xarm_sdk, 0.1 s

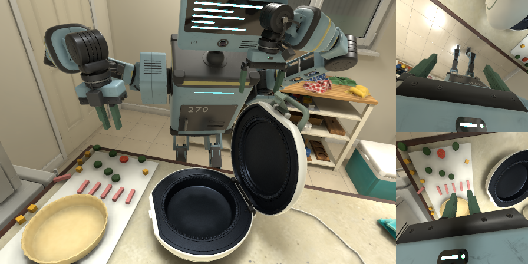R 433 -355 233, 4 14 -99, 25 96 15, 24. L 352 100 311, 0 0 -100, 0 -100 0, 110. Base. Camera 990 -218 571, -82 16 -55, 15 99 7
right.set_servo_cartesian([433.3, -354.8, 232.7, 171.7, 0.3, 165.1])
right.set_gripper_position(188)
left.set_servo_cartesian([351.6, 100.2, 310.9, 180.0, -0.1, 0.0])
left.set_gripper_position(850)
base.move(0.0, 0.0, 0.0)

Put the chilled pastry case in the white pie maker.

right.set_servo_cartesian([452.7, -399.2, 212.6, 168.7, 0.6, 159.2])
left.set_servo_cartesian([351.6, 100.3, 310.9, 180.0, -0.1, 0.0])
